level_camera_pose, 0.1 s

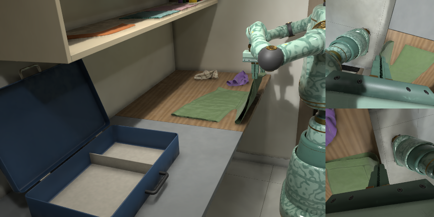R 557 599 1853, 1 100 -1, 90 -1 -43, 3. L 399 487 1444, 0 100 0, -91 0 42, 3. Base. Camera 748, -3 39 92, 100 9 0
R639650713501600499590499457003 L600622611500600500409500542003 B500500500

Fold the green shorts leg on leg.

R639650713501600499590499457000 L600622611500600500409500542006 B511500500
